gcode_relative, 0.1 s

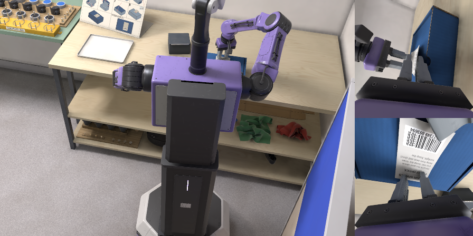R 595 -137 834, 20 6 -98, -33 94 -1, 30. L 490 -123 838, 75 -65 -16, -19 2 -98, 14. Base. Camera -1141 27 2081, 71 2 -71, 7 -100 4

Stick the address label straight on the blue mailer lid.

T1 G91 G1 X-1.6 Y-0.1 Z6.4 A0.0 B0.0 C0.0 S30.0
T2 G91 G1 X-9.2 Y2.4 Z1.7
